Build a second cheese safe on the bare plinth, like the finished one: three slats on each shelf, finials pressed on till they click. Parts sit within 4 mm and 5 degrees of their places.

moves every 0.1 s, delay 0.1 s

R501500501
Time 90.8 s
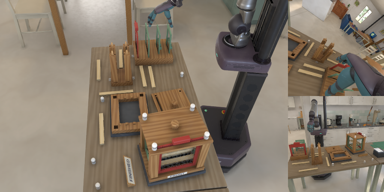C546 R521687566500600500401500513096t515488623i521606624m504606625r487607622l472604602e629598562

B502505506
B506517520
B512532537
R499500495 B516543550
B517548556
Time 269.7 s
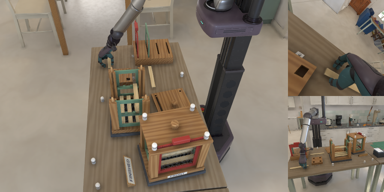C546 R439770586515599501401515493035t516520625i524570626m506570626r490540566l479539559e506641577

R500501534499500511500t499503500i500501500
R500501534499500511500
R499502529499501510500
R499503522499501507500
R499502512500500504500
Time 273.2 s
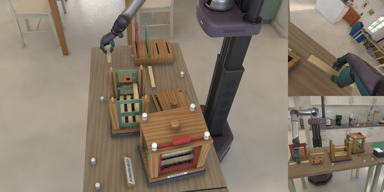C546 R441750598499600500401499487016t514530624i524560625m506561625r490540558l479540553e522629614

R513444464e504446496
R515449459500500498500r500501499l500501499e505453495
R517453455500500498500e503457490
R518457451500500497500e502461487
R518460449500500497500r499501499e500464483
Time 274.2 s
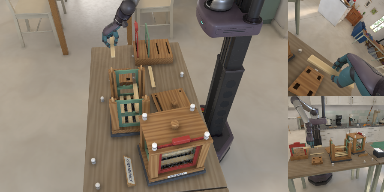C546 R454713556506600500401506488016t514530624i524560625m506561625r490542556l478542551e523596603

R521475441500501497500e494482471
R521476441e494485471
R521477441500500497500e493487468
R521479440500500497500e493489467
R521480439500500497500e492492465
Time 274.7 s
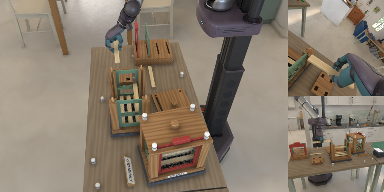C546 R462703530510600500401510489016t514530624i524560625m506561625r490542556l478542551e521588590

R521481439501501497500e492495464
R521482439
R521484439500500497500
R522487439500500497500
R522492439
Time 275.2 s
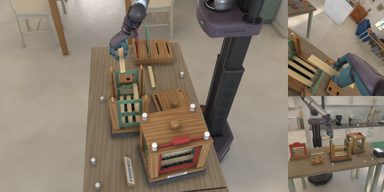C546 R471695502514599501402514489016t514530624i524560625m506561625r490542556l478542551e517587574

R522499440500501498500
R519511446500501498500
R516523455
R511529471500500499500
R506528486
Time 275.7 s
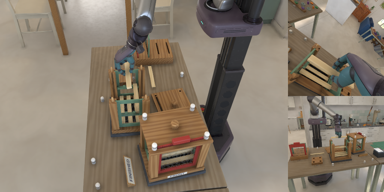C546 R478701480517599502402517490016t514530624i524560625m506561625r490542556l478542551e513594555

R502520496e493517492
R501512500
R501506502
R501503502
R501501501
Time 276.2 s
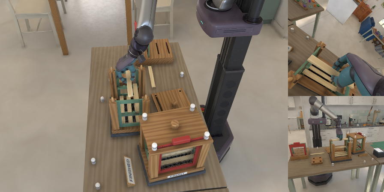C546 R479707479517599501402517490016t514530624i524560625m506561625r490542556l478542551e511599553

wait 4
R501499502
R501499503
hold
hold
hold
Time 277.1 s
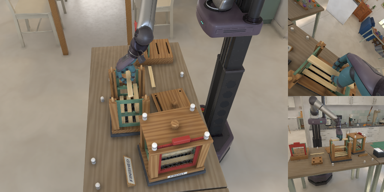C546 R479708479517599501402517490016t514530624i524560625m506561625r490542556l478542551e511599554

hold
R500505503500501500500
R499512505
R499524505500501499500
R500533503t504535484r500501500
R501543501
